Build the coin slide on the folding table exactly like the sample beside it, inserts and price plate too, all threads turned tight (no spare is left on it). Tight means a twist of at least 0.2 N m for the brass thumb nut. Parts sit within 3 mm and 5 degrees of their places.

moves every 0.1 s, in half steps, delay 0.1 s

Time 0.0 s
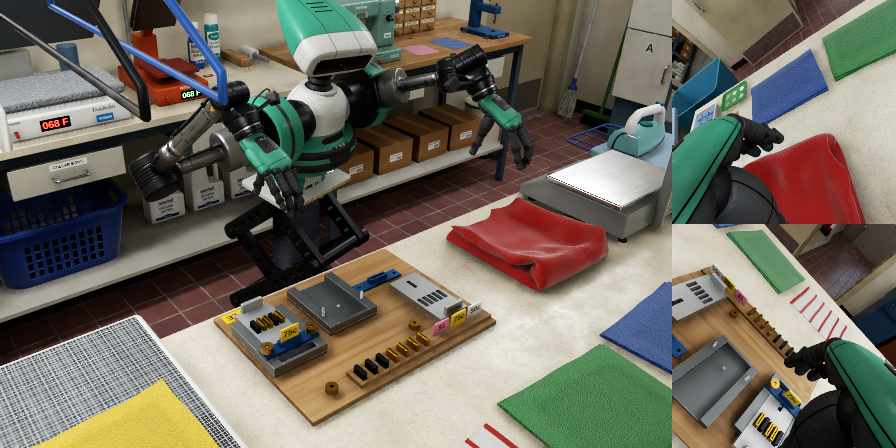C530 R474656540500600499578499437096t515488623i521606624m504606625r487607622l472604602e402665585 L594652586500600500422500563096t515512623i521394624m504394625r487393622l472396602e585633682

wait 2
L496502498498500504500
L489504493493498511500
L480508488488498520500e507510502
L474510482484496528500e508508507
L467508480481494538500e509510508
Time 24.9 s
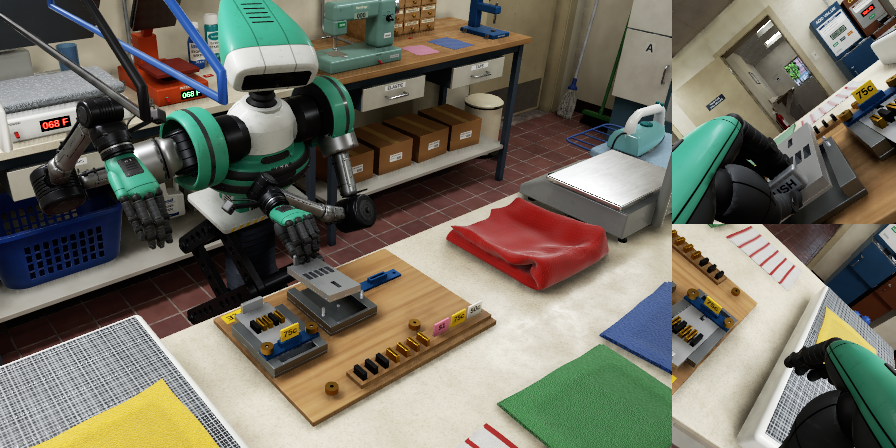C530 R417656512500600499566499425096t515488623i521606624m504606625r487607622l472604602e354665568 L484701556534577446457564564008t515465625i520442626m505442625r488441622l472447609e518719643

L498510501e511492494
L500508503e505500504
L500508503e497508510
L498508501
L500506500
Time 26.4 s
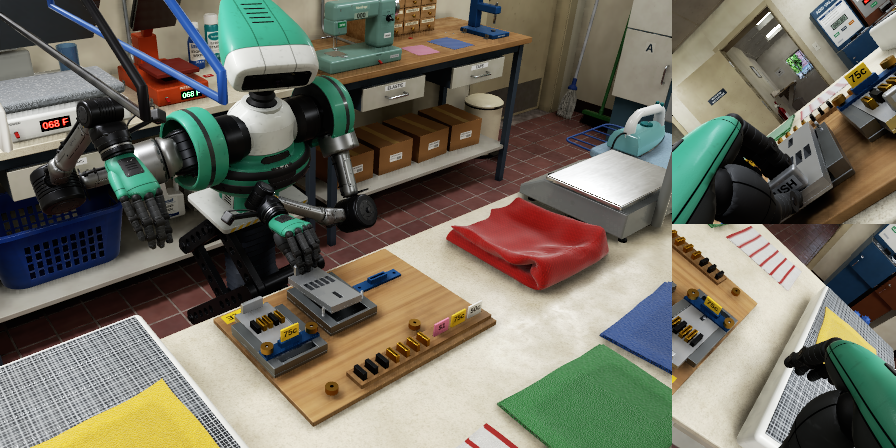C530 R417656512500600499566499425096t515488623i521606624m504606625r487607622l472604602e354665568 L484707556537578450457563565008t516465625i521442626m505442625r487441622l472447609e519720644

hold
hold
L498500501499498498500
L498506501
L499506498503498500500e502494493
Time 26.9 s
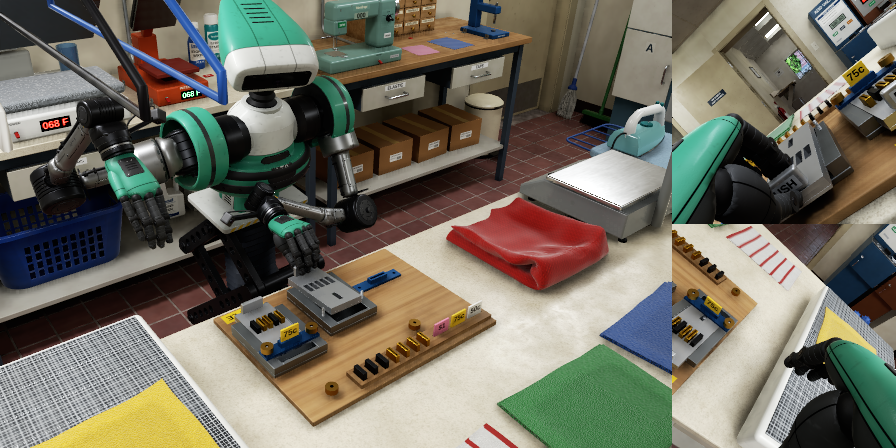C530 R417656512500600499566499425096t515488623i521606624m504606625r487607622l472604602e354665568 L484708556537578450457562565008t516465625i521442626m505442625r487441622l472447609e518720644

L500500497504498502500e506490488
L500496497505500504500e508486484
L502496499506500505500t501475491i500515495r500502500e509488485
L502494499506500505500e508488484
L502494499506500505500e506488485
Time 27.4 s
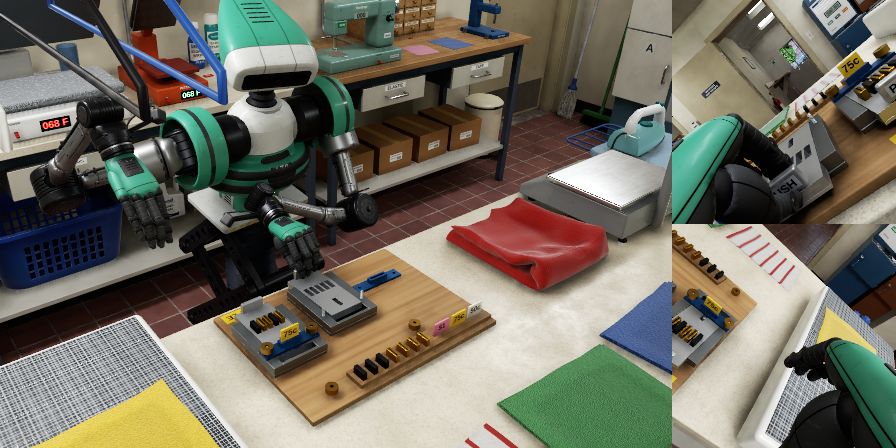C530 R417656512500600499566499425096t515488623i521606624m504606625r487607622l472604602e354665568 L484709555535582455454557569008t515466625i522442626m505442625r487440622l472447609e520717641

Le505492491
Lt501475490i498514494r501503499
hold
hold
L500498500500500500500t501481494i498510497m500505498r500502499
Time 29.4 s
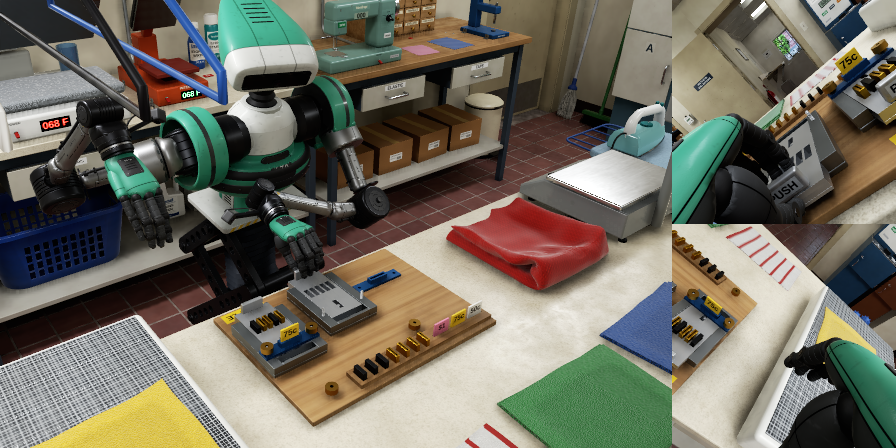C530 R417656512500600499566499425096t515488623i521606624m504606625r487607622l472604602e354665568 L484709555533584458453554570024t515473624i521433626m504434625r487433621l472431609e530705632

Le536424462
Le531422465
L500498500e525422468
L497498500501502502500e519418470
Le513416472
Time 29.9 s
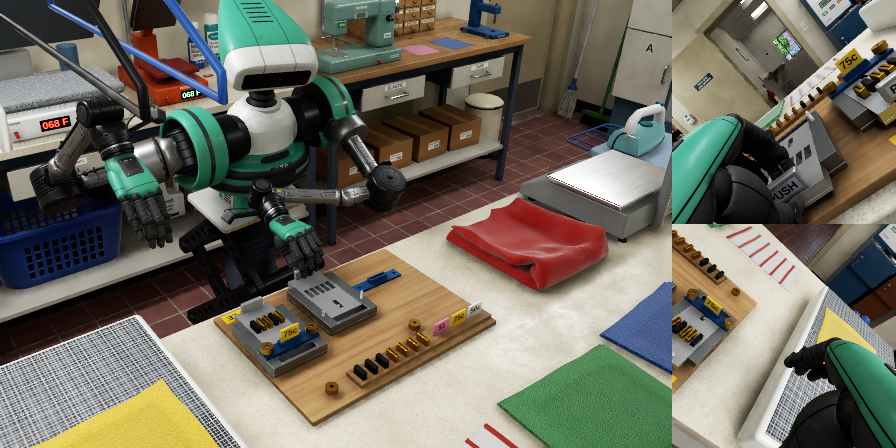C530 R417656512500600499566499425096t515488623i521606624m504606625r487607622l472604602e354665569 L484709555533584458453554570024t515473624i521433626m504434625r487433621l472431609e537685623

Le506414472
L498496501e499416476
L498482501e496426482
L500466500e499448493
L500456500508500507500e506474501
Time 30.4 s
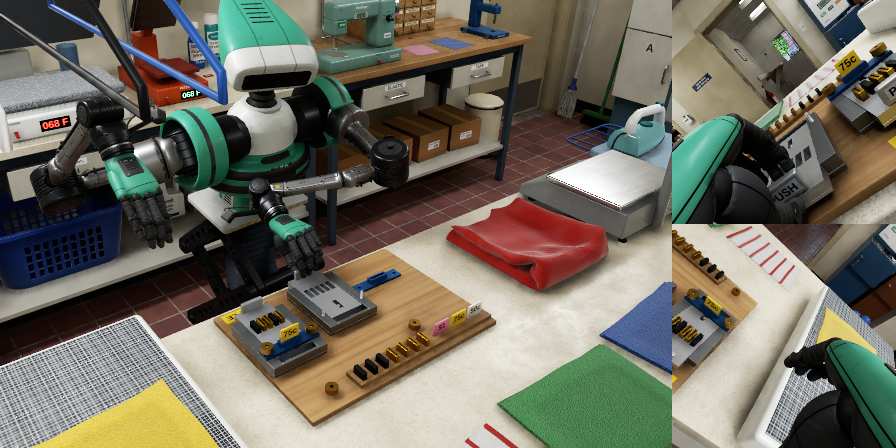C530 R417656512500600499566499425096t515488623i521606624m504606625r487607622l472604602e354665569 L484707555533584458453553570024t515473624i521433626m504434625r487433621l472431609e538666618

L502456499517500512500e512488506
L505462496527500522500e516498511
L507468492535500529500e516492511
L507472492540500532500e515472509
L505474494541500529500e512458506
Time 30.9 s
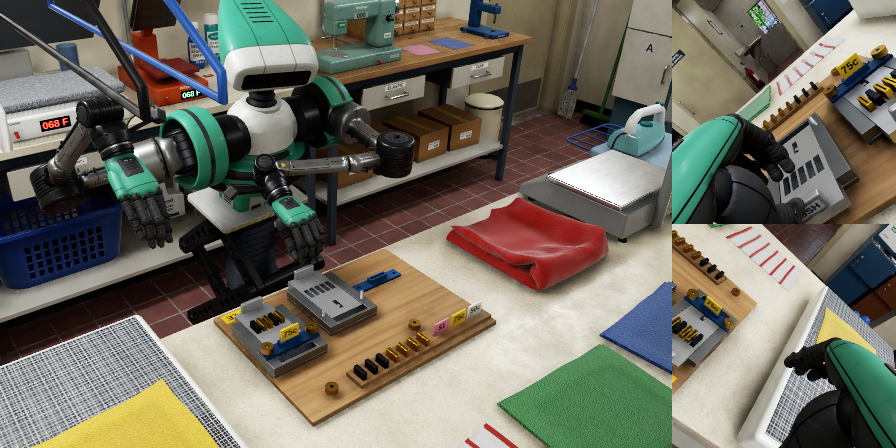C530 R417656512500600499566499425096t515488623i521606624m504606625r487607622l472604602e354665569 L484698555518596477446529579024t515473624i521433626m504434625r487433621l472431609e541663620

L505478496534500527500e509456505
L503484498526500520500e506464505
L502490499515500513500e502478503
hold
hold
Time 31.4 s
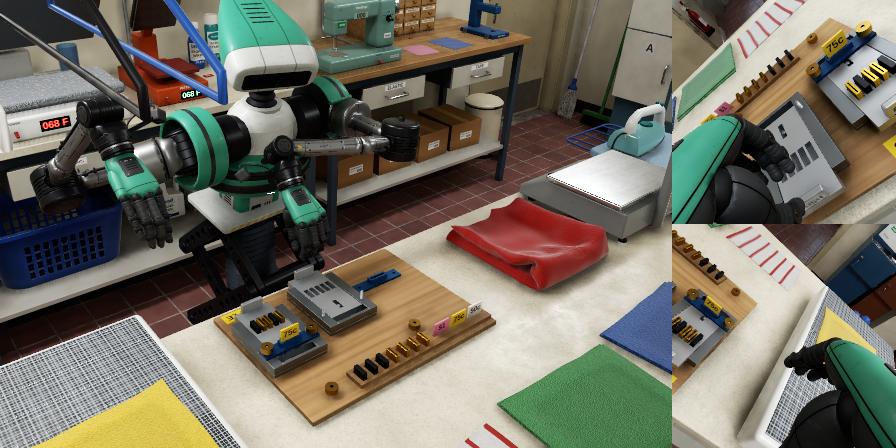C530 R417656512500600499566499425096t515488623i521606624m504606625r487607622l472604602e354665569 L484694555500600500443500582024t515473624i521433626m504434625r487433621l472431609e543655621

hold
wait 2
Lt500501500i500499500
Lt500508502i501490502m500494501r501504498l501501500
Lt500522502i502476502m500482502r502517487l503511496
Lt500530500i502471500m501469501r503528466l506525482
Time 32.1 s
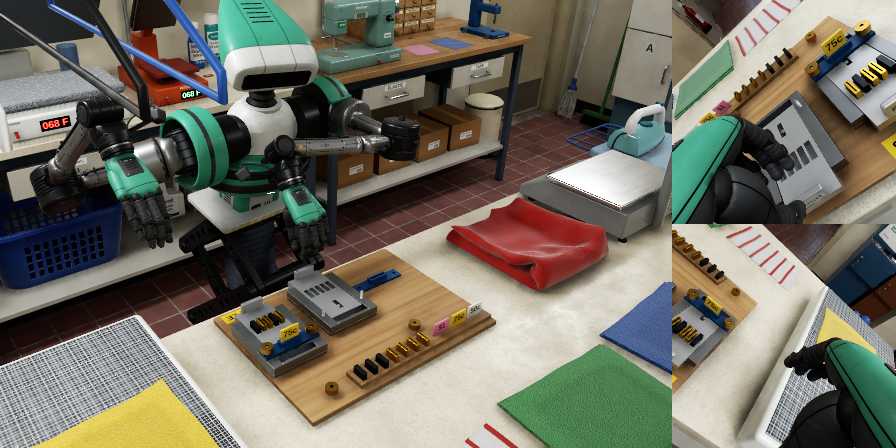C530 R417656512500600499566499425096t515488623i521606624m504606625r487607622l472604602e354665569 L484695555500600500443500582043t515482626i522421628m504426627r488440617l473435608e543655621

Lt500530497i502476497m502468499r502521455l506527464
Li501484497r501508463l504515459
Lm501490498r500499482l501504474
Ll500500490
Lr500499497
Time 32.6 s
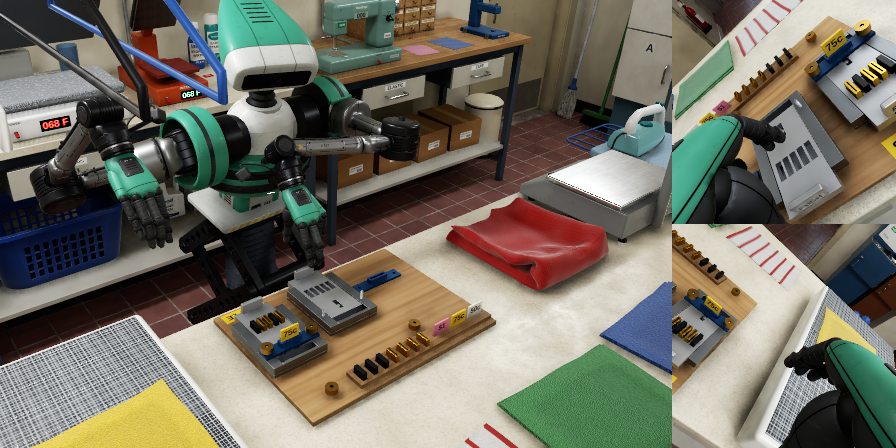C530 R417656512500600499566499425096t515488623i521606624m504606625r487607622l472604602e354665569 L484695555500600500443500582096t515512623i523394624m506394625r490460568l479461563e543655621

L506500501t500492501i500508501m500505500l500500496
L520502502t500489501i500514501m500511500
L538504503t500488501i500514501m500513501
L559506507500498500500t500488500i500512500m500512500
L579506510t500488500i500512500m500512500
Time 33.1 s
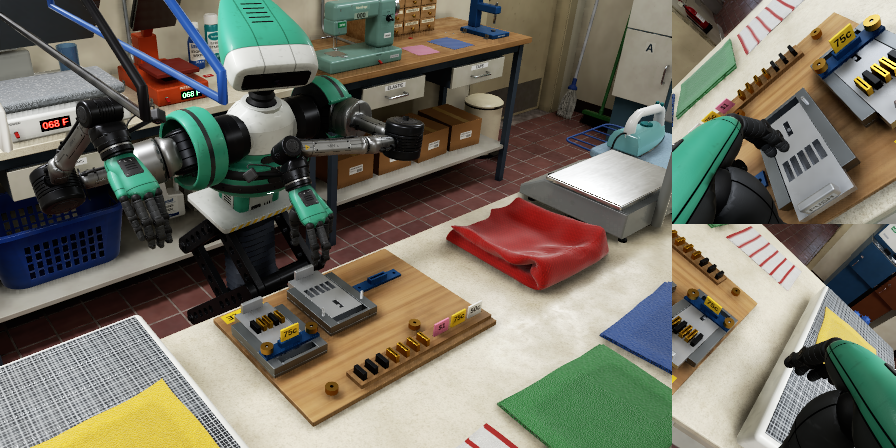C530 R416656512500600499566499425096t515488623i521606624m504606625r487607622l472604602e354665569 L491695556500600500443500582073t515497625i523411626m506408626r490460566l479461559e548656625

L594508510t500488500i500511500m500512500
L601510510500498500500t500488500i500512500m500512500e556504563
L603512511t500490500i500512500m500512500
L601512510500498497500t500491500i500507500m500512500
L597514511t500491500i500506500m500505500
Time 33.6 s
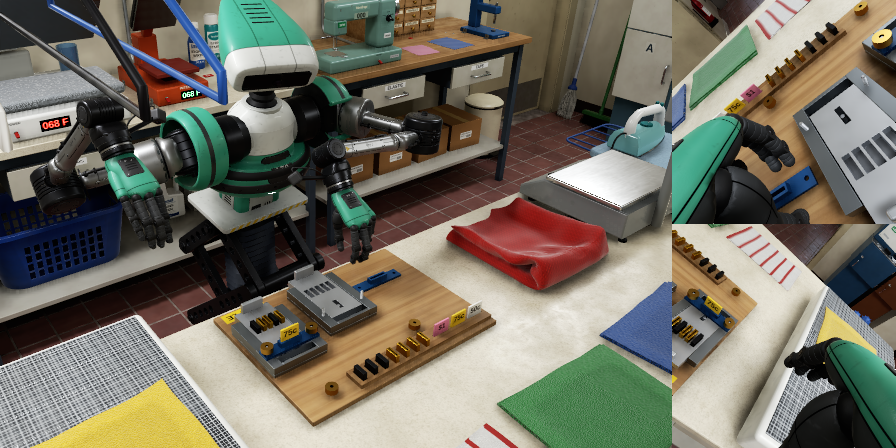C530 R417656512500600499566499425096t515488623i521606624m504606625r487607622l472604602e354665568 L516698558500600500441500581037t515480625i523429626m506427626r490460566l479461559e561659641

L580518509500498500500t500497500m500505500
L551528506500498500500t500496500
L521532504t500496499i500503499m500504499
L503520500t500499500i501500500m500501500
L499506498t500499500i500499500
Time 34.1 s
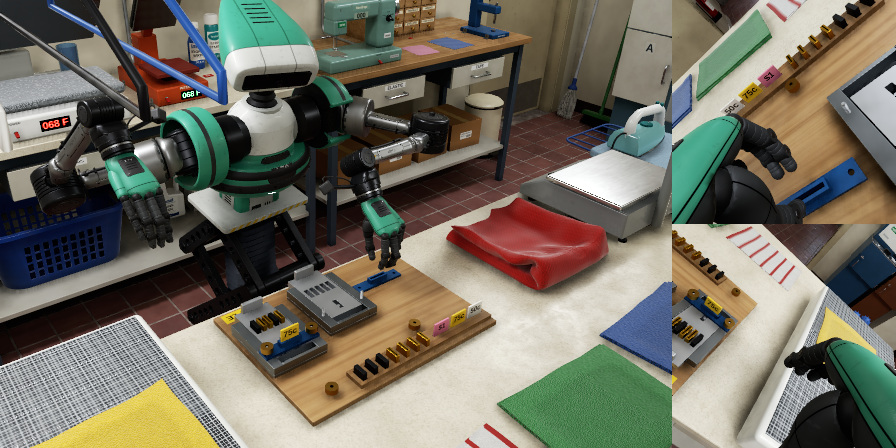C530 R417656512500600499566499425096t515488623i521606624m504606625r487607622l472604602e354665568 L528704560500600500441500581025t515473624i523434625m506433625r490460566l479461559e565662648

Lt500501500
hold
L501504502
L501516502e501500504
L501528502
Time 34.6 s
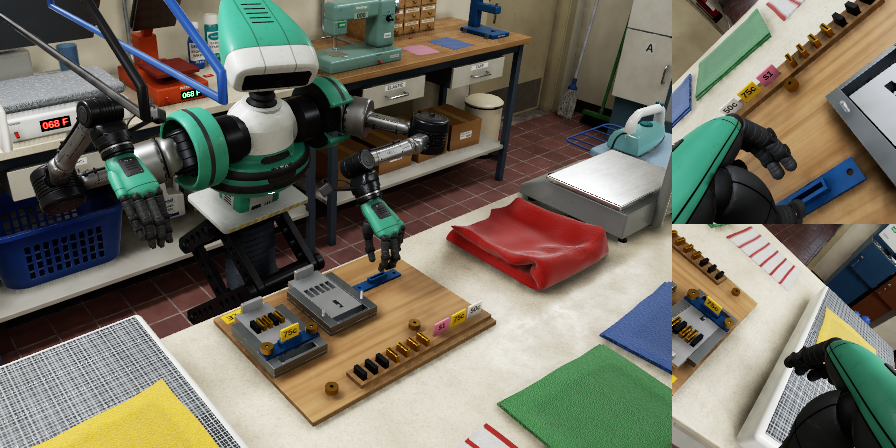C530 R417656512500600499566499425096t515488623i521606624m504606625r487607622l472604602e354665568 L528705560500600500441500580027t515474624i523432625m506432626r490460566l479461559e565662648

L501532502
L501534502t500499500m500501500
L501530502t501494499i500503500m500504499r500500499
L500524500t500499500i500501500m500501500r500501500
L500512500t500494499i500503499m500503499r500500499l500499499
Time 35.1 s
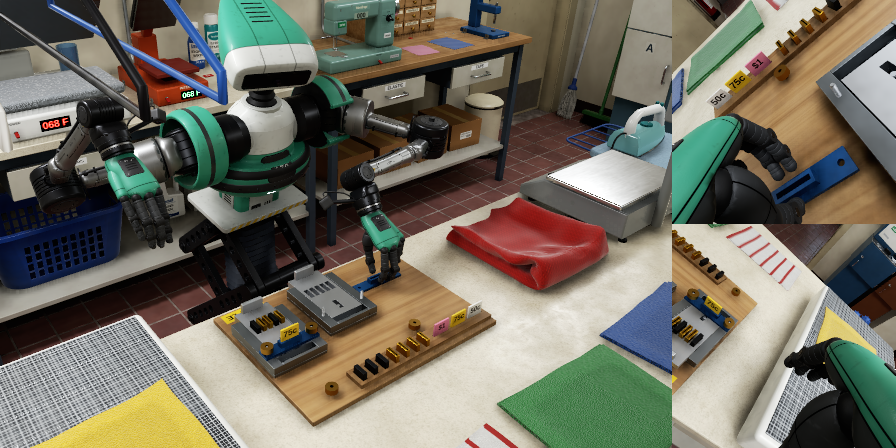C530 R417656512500600499566499425096t515488623i521606624m504606625r487607622l472604602e353665569 L528714560500600500441500581022t515471624i523434625m506435625r490460566l479461559e565666649

Lt500501501i501500500m500499500r500500501l500499500
hold
Lt500499501i500503501m500504501
Lt500495500i500505500m500504500
Lt500494500i500506500m500505500
Lt500494500i500506500m500506500
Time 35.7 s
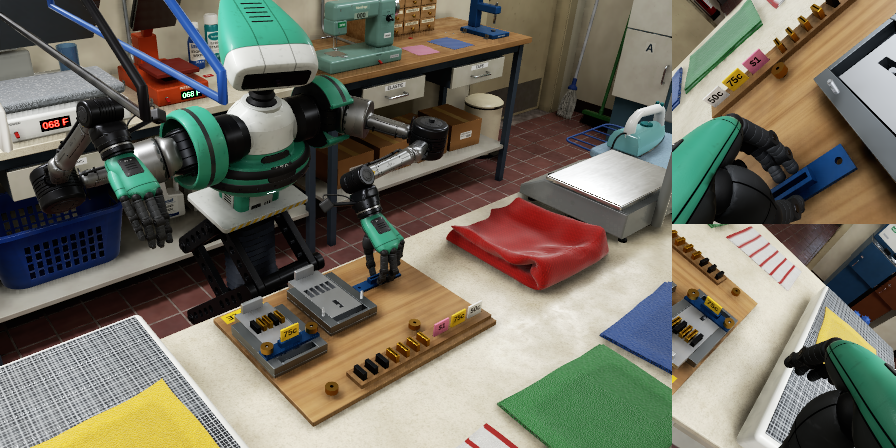C530 R417656512500600499566499425096t515488623i521606624m504606625r487607622l472604602e353665569 L528714560500600500441500580015t515468625i524438626m506438626r490460566l478460559e565666649

Lt500500499i500505500m500501500
Lt500500499i499506500
Lt500491498i499503499m500504498r500500499
Lt501484496i499505497m500507497r500500497l501500498
Lt502478493i498508496m500509496
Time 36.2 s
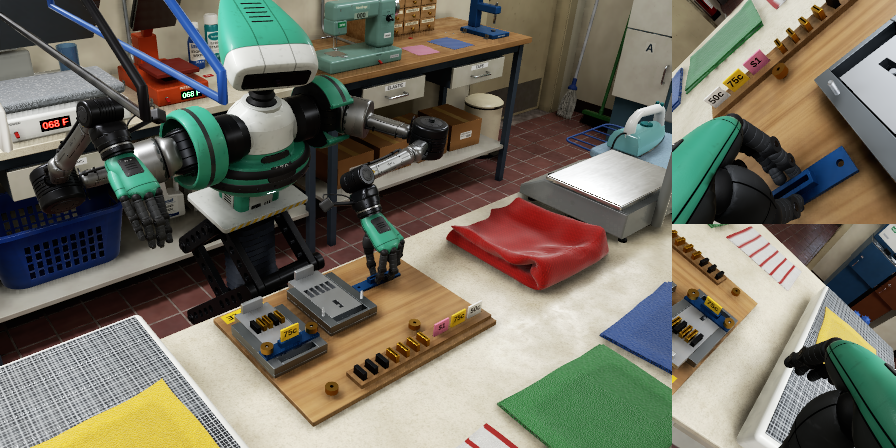C530 R417656512500600499566499425096t515488623i521606624m504606625r487607622l472604602e353665569 L528714560500600500441500580012t515468625i524443626m506440625r490460566l478460559e565666649

Li498510496r500500497l501500497
Lt502481494m499508497r500500497
Lr500500497l500500498
Lr500500497l500500498
hold
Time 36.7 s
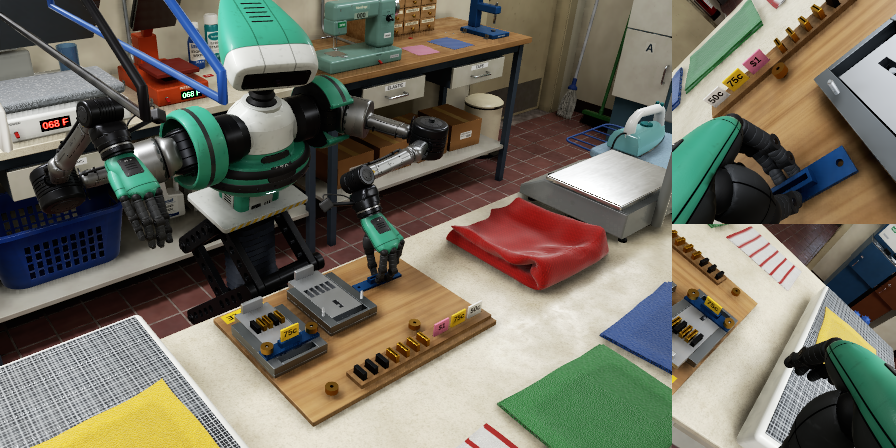C530 R417656512500600499566499425096t515488623i521606624m504606625r487607622l472604602e353665569 L528714560500600500441500580009t515465625i524442625m506441625r490460560l479460555e565666649

Lr500499497l500499498
L500492500
L500472500r500499498l500499498
L499448498
L494430492t503482494m499509496r500499498l500499498e497466487
L484432477e488464471
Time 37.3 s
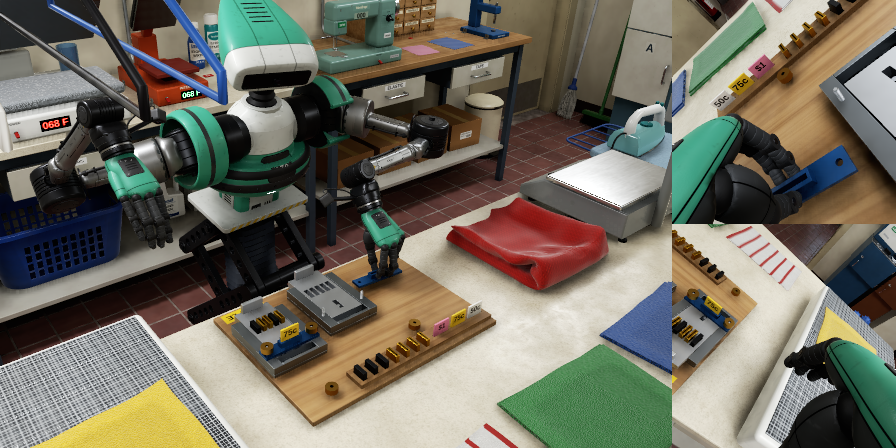C530 R417656512500600499566499425096t515488623i521606624m504606625r487607622l472604602e354665569 L528707560500600500441500580009t515465625i524442626m506441625r490459557l478459552e565662648

L466450450e470474445
L451470424r499498499e453484423
L440488410500498500500e438490414
L439496405e429494416
L440496407e424492422
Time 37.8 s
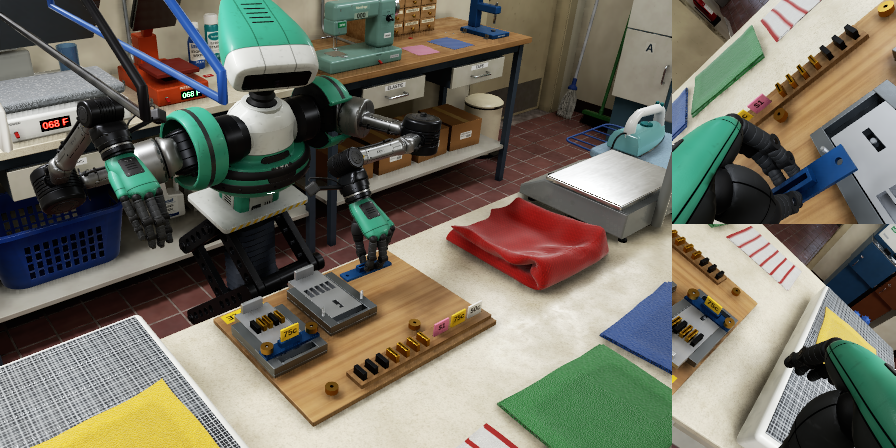C530 R417656512500600499566500425096t515488623i521606624m504606625r487607622l472604602e354665568 L519698546500600501440499580009t515465625i524442626m506441625r490457556l478458551e556658634

L449504421e430498436
L463512443
L479516466
L492514486
hold
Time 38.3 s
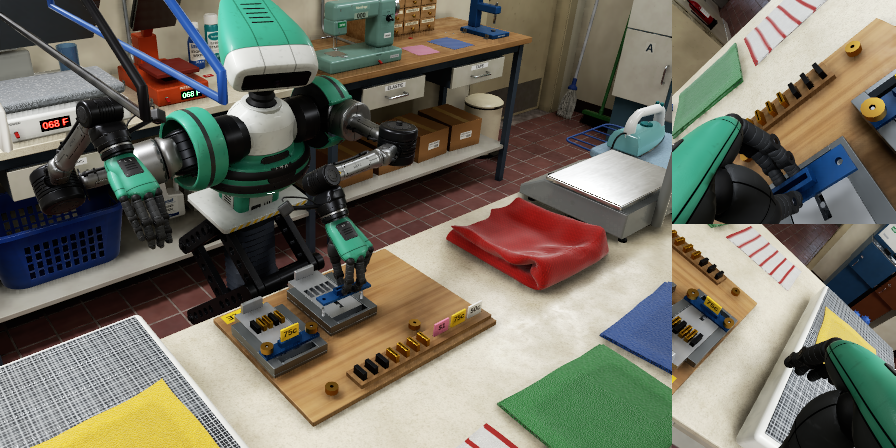C530 R417656512500600499566499425096t515488623i521606624m504606625r487607622l472604602e354665568 L508700528500600501440500580009t515465625i524442626m506441625r490457555l478458551e540658619

hold
L501498502
L500500500501498502500
L498502501
L497504502503498500500
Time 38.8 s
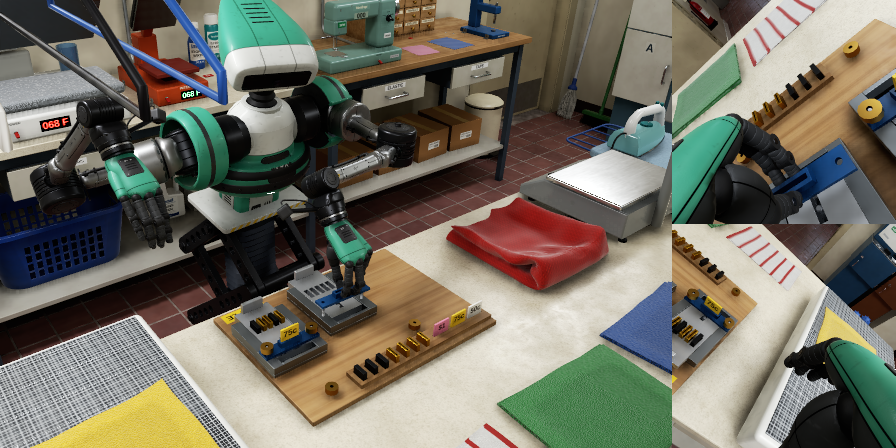C530 R417656512500600499566499425096t515488623i521606624m504606625r487607622l472604602e354665568 L508701528500600501439499579009t515465625i524442626m506441625r490457555l478458551e540659619

L500506503503498500500
L503508500
L504508499
L504506499
L503506500
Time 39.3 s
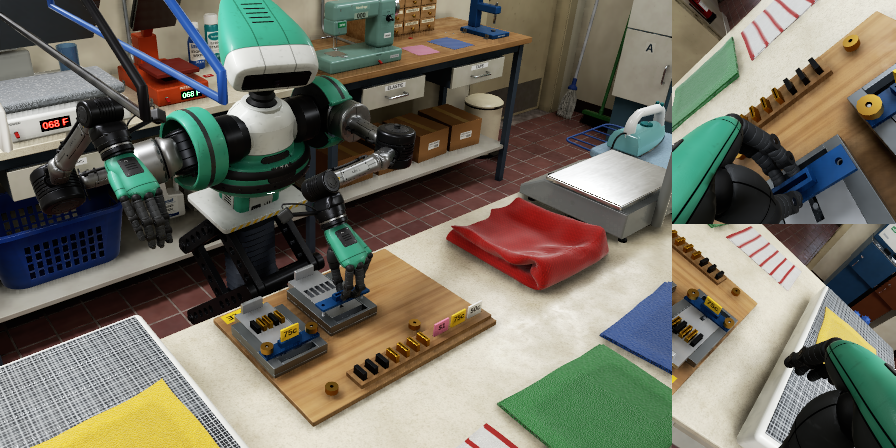C530 R417656512500600499566499425096t515488623i521606624m504606625r487607622l472604602e354665568 L508703528499600502439498579009t515465625i524442626m506441625r490457555l478458551e540659619

L501508502
L500514503
L498518501
L498520501
L500514500
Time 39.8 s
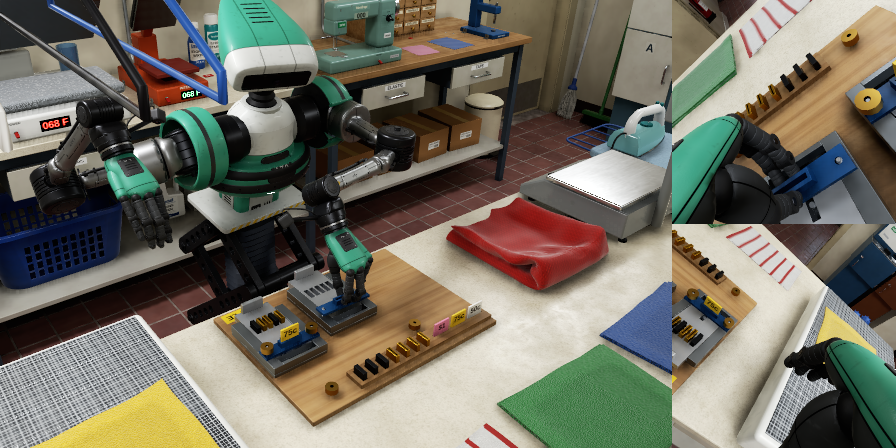C530 R417656512500600499566499425096t515488623i521606624m504606625r487607622l472604602e354665568 L508706528499600502438498579009t515465625i524442626m506441625r490457555l478458551e540661619

L500506500
L501502502
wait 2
Lt501489497i499506498m500505498
Lt500498500i500501500m500501500
Lt500501500i500499500m500499500
Lt500501500i500498500m500498500
Lt500501500i500498500m500498500
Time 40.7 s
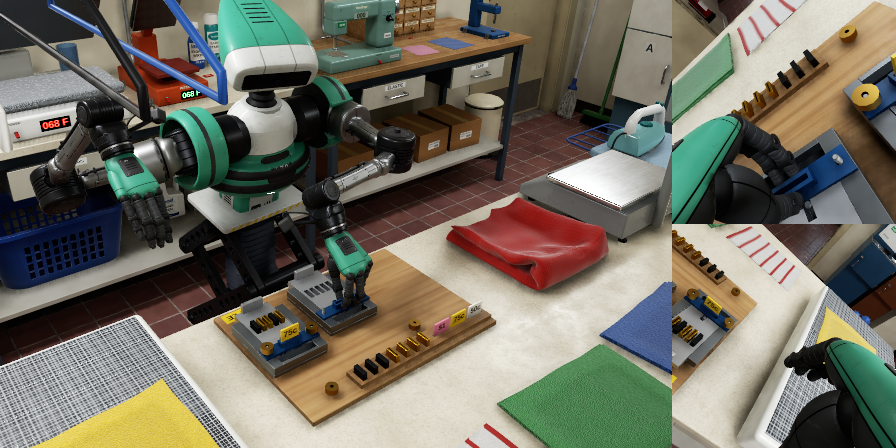C530 R417656512500600499566499425096t515488623i521606624m504606625r487607622l472604602e354665568 L508708528500600502439498579013t515468625i524440625m506440625r490457555l478458551e540662619

Lt500502500i500497500m500497500
L500502500t500507499i500492500m500494500r500502502l500501502
Lt500505499i500491500m500495500r500501504l500501503
Li499494500r500502507l501502506
Li499499500l501501504
L500490500i500502500r500500504l500500503
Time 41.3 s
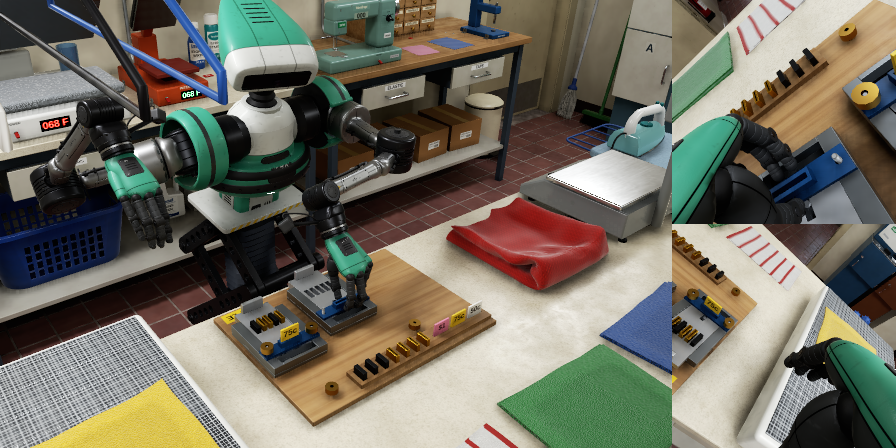C530 R417656512500600499566499425096t515488623i521606624m504606625r487607622l472604602e354665568 L508708528499600502439498579025t515473624i524432625m506434625r490459561l478460556e540662619

L498472501r500500502l500500502
L504450505r500500502
L511436514l501500501e513466510
L525434529t500499500r500500502l501500501e530464522
L545442548m501500500
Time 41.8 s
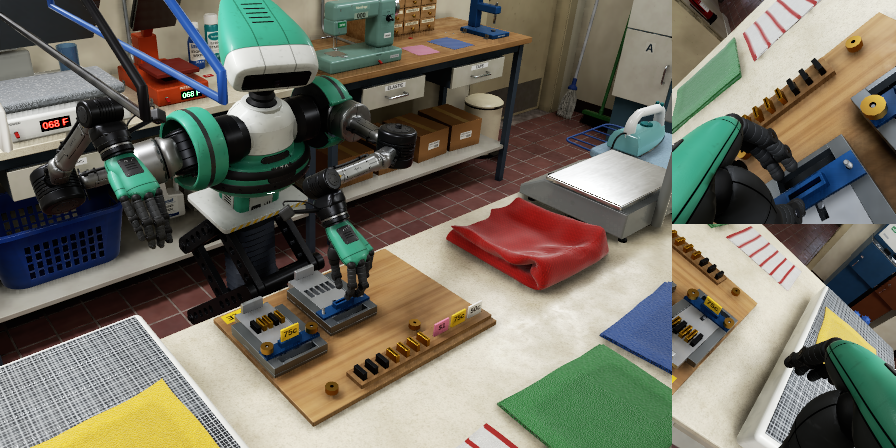C530 R417656512500600499566499425096t515488623i521606624m504606625r487607622l472604602e354665569 L510698530500600502439498579025t515473624i524434625m506434625r490459565l478460558e543656621

L559456566500498500500r500501501
L569458576l500501501
L571460579500498500500
L573462580500498500500e561486582
L573464580
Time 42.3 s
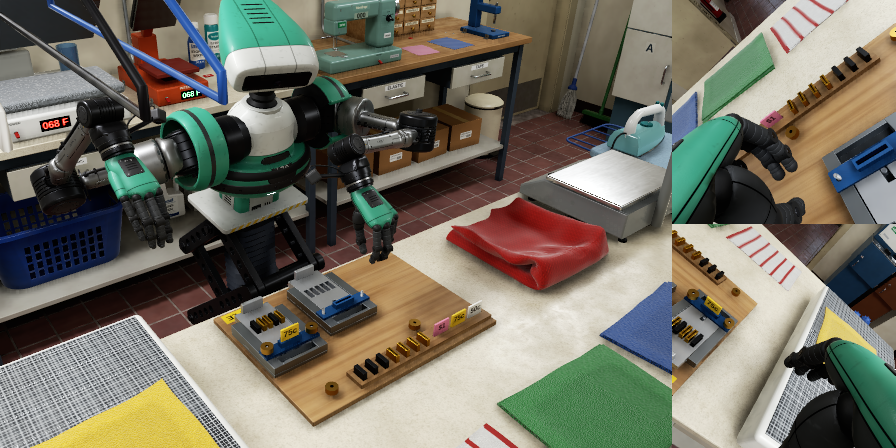C530 R417656512500600499566499425096t515488623i521606624m504606625r487607622l472604602e354665568 L525687547500600501438499578024t515472624i524434625m507434625r490460566l478461560e559654638

L573462580500498500500
L571466582
L573464580502498499500
L573462580502498499500
L571462579e524490593
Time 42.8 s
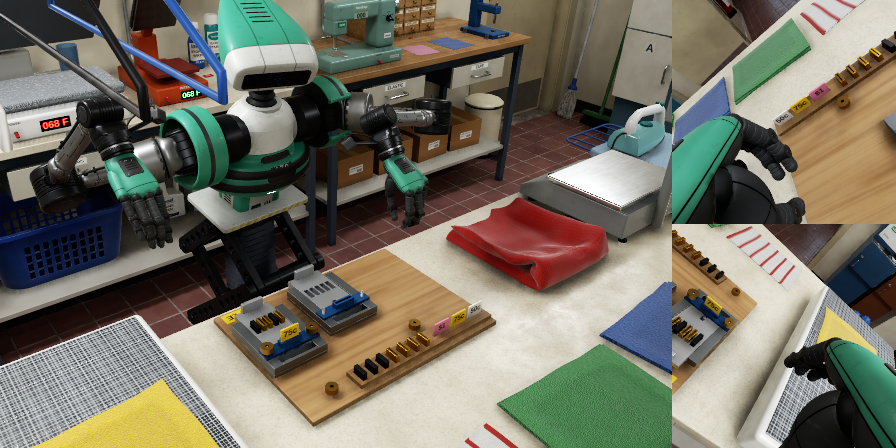C530 R417656512500600499566499425096t515488623i521606624m504606625r487607622l472604602e353665569 L543677567500600500436500577024t515472624i524434625m507434625r490460566l478461560e569653661

L570462580500498500500
L571464579
L571462579502496499500
L573464580
L570462580
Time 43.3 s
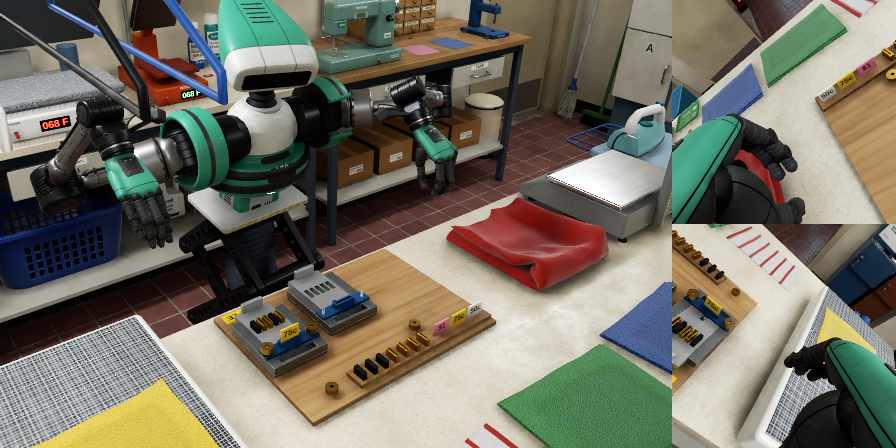C530 R417656512500600499566499425096t515488623i521606624m504606625r487607622l472604602e354665568 L561668587500600500435500576024t515472624i524434625m507434625r490460566l478461560e572652684

L570464580500498500500
L569464578
L567466572e485494565
L555470561
L540478545500498500500
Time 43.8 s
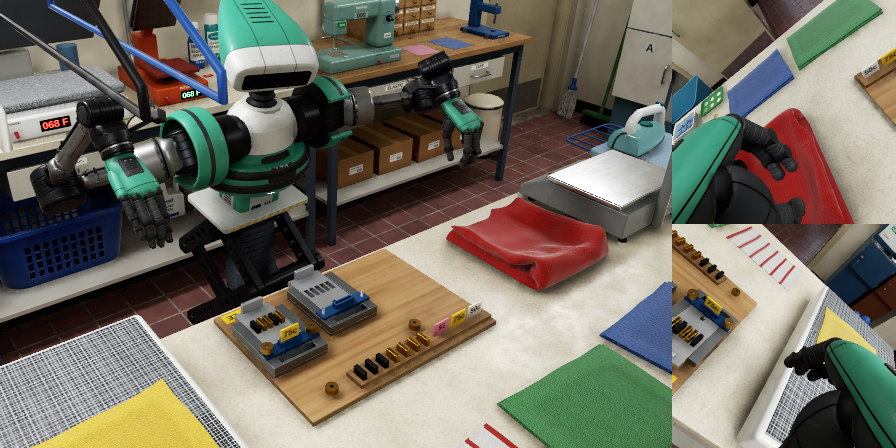C530 R417656512500600499566499425096t515488623i521606624m504606625r487607622l472604602e353665569 L579659607500600500434500575024t515472624i524434625m507434625r490460566l478461560e568652702

L526488530
L519490521
L513492513
L506496508
hold
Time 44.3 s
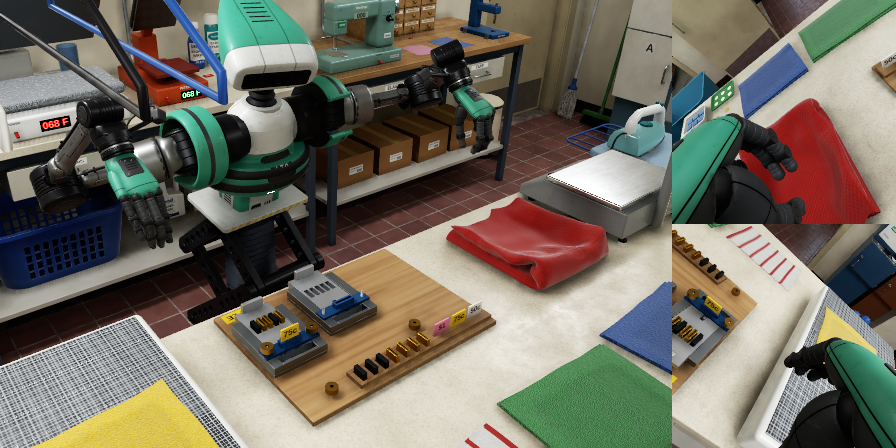C530 R417656512500600499566499425096t515488623i521606624m504606625r487607622l472604602e353665569 L584656613500600500434500575024t515472624i524434625m507434625r490460566l478461560e567652705

L500500500
hold
hold
R499500498
R498500494499502498500
R495500491500504497500
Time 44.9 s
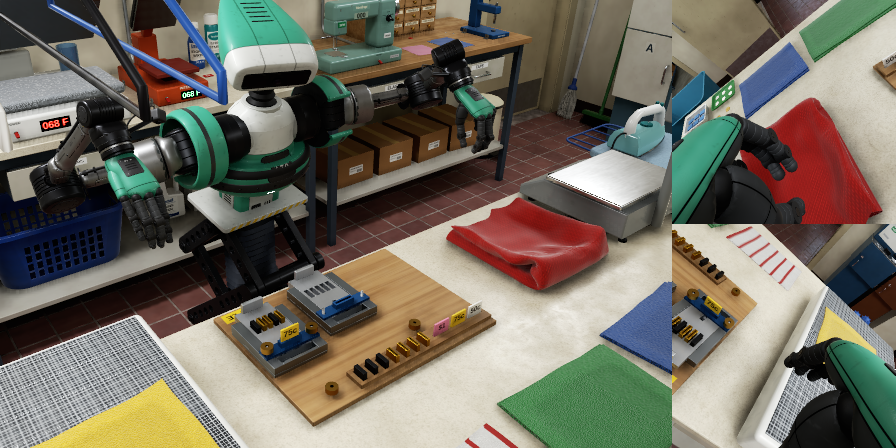C530 R416656512500600499566499425096t515488623i521606624m504606625r487607622l472604602e353665569 L584656614500600500433500575024t515472624i524434625m507434625r490460566l478461560e567652705

R493500485502508496500e507508492
R491500482501510494500e507512492
R490500477501510494500e505512494
R488500471499512493500e507510492
R485502468501514492500e507512492
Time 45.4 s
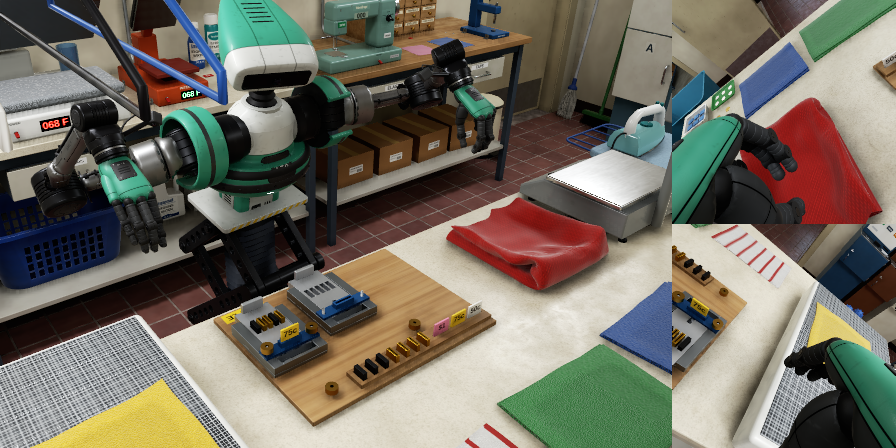C530 R415656508504600500561497421096t515488623i521606624m504606625r487607622l472604602e354666568 L584656613500600500433500575024t515472624i524434625m507434625r490460566l478461560e567652705

R485502464501516492500e507514492
R484504459501518492500e508514491
R481508456503518490500e512514486
R482508454501520489500e513514485
R482510451503522490500e515516483
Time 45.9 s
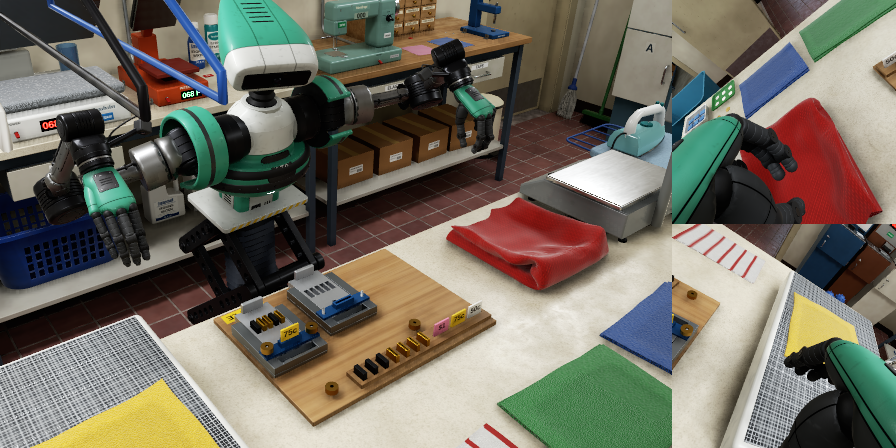C530 R411658497513599501548494412096t515488623i521606624m504606625r487607622l472604602e357671564 L584656614500600500433500575024t515472624i524434625m507434625r490460566l478461560e567653705

R482510448503522490500e516512482
R483516449503522490500e515516486
R486520450504520489500e516516485
R493526452507518489500e521520481
R506530455508512491500e524518479
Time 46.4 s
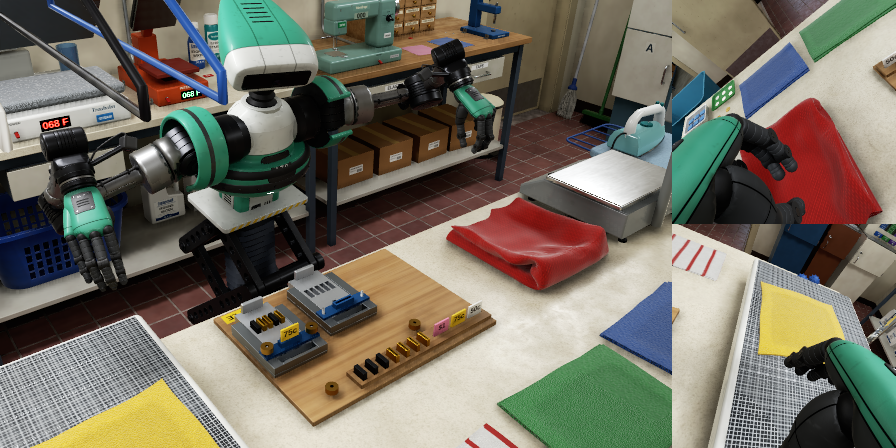C530 R408662484522597502530495405096t515488623i521606624m504606625r487607622l472604602e362674560 L584656614500600500433500575024t515472624i524434625m507434625r490460566l478461560e567652705

R521536461508508491500e524518479
R535542467510502490500e527520479
R550546473513496487500e533522474
R567544478513490487500e538522473
R581544483511486489500e541520471
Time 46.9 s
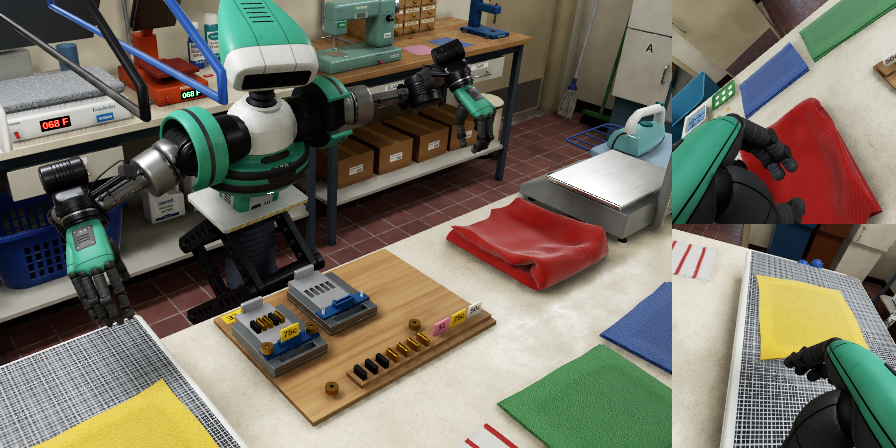C530 R417672476531594511528502404096t515488623i521606624m504606625r487607622l472604602e369679554 L584656614500600500433500575024t515472624i524434625m507434625r490460566l478461560e567652705

R591536487510484490500e543516471
R599530491508482491500e547512469
R608522495505480491500e549506469
R613516498502480493500e549502469
R616506503498478497500e549492469
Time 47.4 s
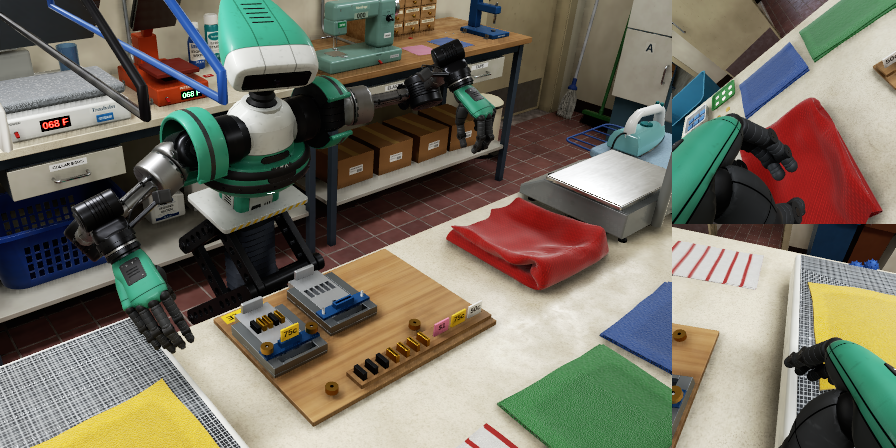C530 R442680474536590524544506410096t515488623i521606624m504606625r487607622l472604602e381680546 L584656613500600500433500575024t515472624i524434625m507434625r490460566l478461560e567652705

R617502507493478498500e551492471
R617494510492478499500e550486473
R615492514490478500500e549480475
R606488516488480501500e544472476
R596488516488482504500e540466479
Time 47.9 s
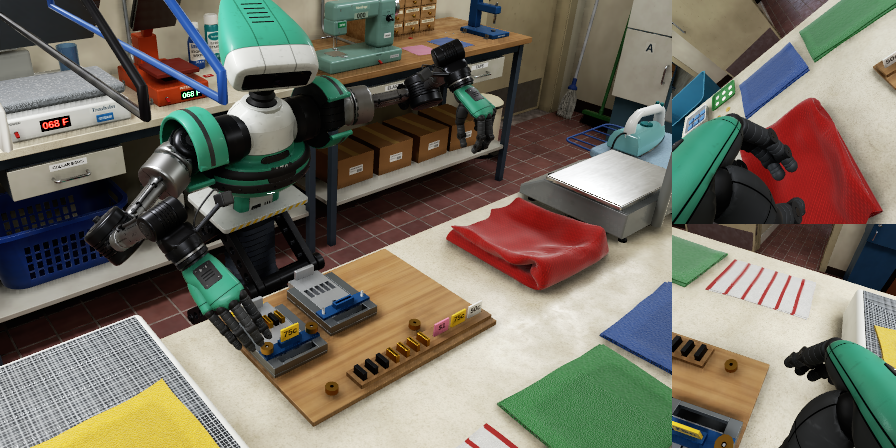C530 R472679477530592525561501421096t515488623i521606624m504606625r487607622l472604602e394676538 L584656613500600500433500575024t515472624i524434625m507434625r490460566l478461560e567652705

R586486516489484506500e539466482
R574486513489488509500e536462485
R561488510490492510500e529458488
R548488506489496511500e525460490
R537490502490498513500e522458493
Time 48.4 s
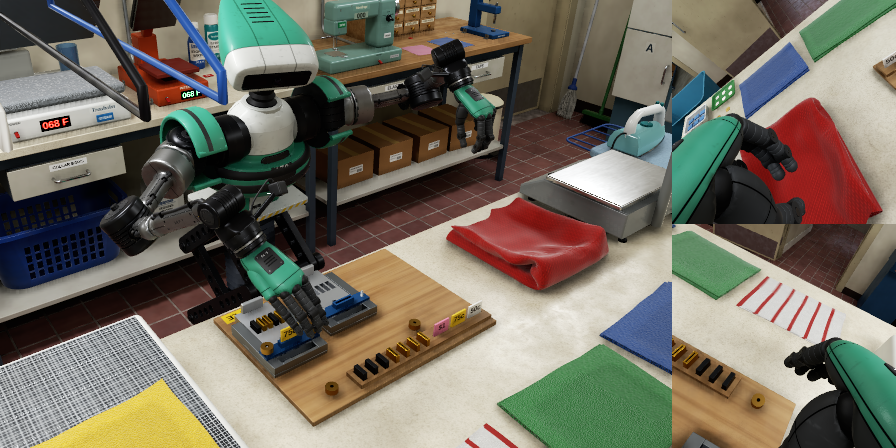C530 R491676480521596519569499428096t515488623i521606624m504606625r487607622l472604602e404666534 L585656613500600500433500575024t515472624i524434625m507434625r490460566l478461560e567652705

R528488496490500513500e521458494
R519486492491502512500e518460496
R514486492491502512500e514462499
R508486491490502510500e510464500
R504486489490504510500e513468500
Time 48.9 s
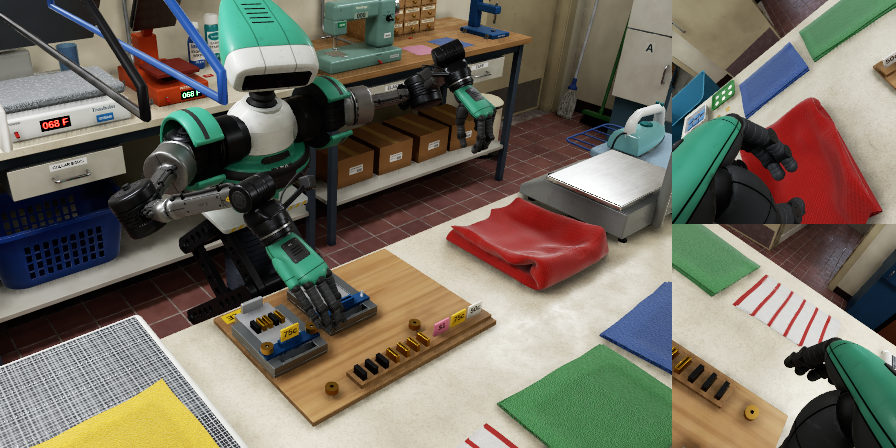C530 R497673479511599511569501428096t515488623i521606624m504606625r487607622l472604602e408657533 L585656613500600500433500575024t515472624i524434625m507434625r490460566l478461560e567652705

R500486487490504510500e511472501
R499486488492504509500e507472502
R497488490493504508500e502476503
R497488490494504505500e506480501
R497488492494504505500e504484502
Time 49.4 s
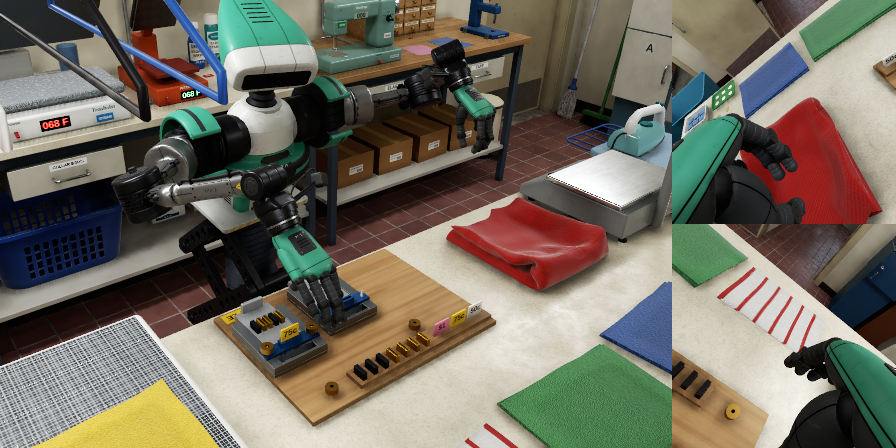C530 R496670475502600503567501425096t515488623i521606624m504606625r487607622l472604602e410649534 L584656614500600500433500575024t515472624i524434625m507434625r490460566l478461560e567652705

R496490495e500488503
R496496498497502502500
hold
R500496497
hold
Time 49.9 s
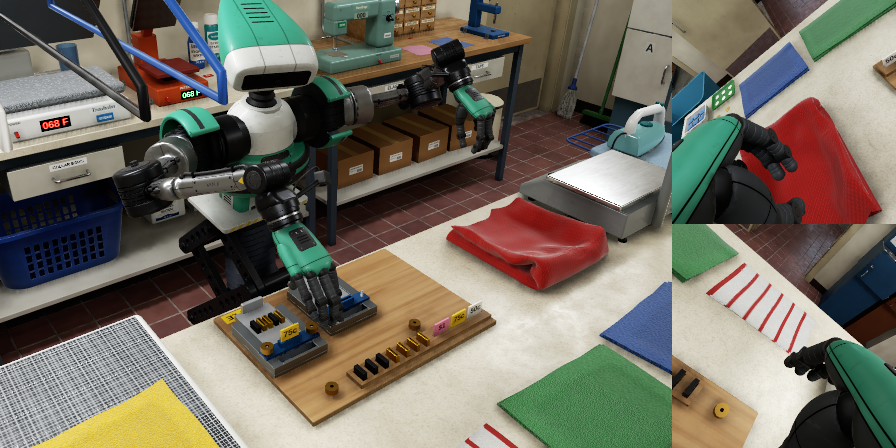C530 R496668474500600500565500424096t515488623i521606624m504606625r487607622l472604602e411647534 L584656614500600500433500575024t515472624i524434625m507434625r490460566l478461560e567652705

hold
hold
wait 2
R501500502
hold
hold
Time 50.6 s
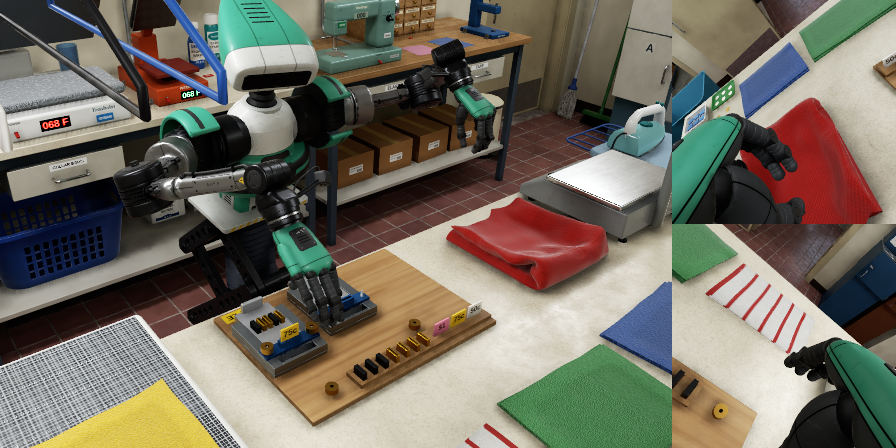C530 R496668474500600500565500424096t515488623i521606624m504606625r487607622l472604602e411647534 L584656613500600500433500575024t515472624i524434625m507434625r490460566l478461560e567652705

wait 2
Ri501500500r500492501l500499501
Ri502500500m501500500r500462496l502480507
Rm502500500r502438471l505448498
Ri502500500m502500500r502449450l507439471
Rr503476452l505461452
